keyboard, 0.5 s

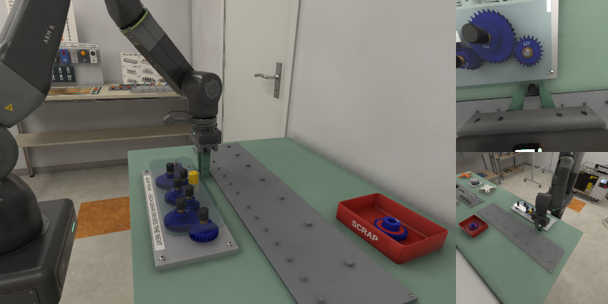R -59 318 694, 0 100 0, -33 0 94, 29. Base. Camera 323, 1 35 93, 100 -3 0

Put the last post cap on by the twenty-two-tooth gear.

> r8 w1 x29
